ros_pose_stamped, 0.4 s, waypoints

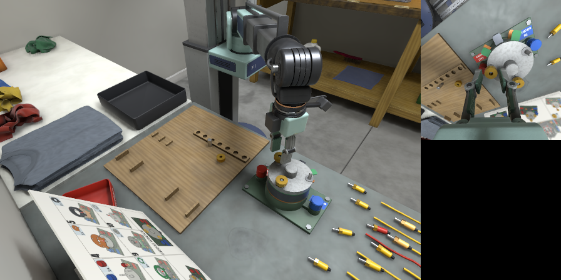R 577 -559 132, 0 0 -100, 90 -44 0, 35. Camera 762 -977 581, -53 51 -68, 73 68 -6
pose: {position: {x: 0.5771, y: -0.5592, z: 0.1323}, orientation: {x: -0.849, y: -0.528, z: 0.002, w: 0.002}}
gripper: {position: 0.0351}

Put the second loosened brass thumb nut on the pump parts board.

pose: {position: {x: 0.5771, y: -0.5593, z: 0.1291}, orientation: {x: -0.999, y: -0.033, z: 0.001, w: 0.003}}
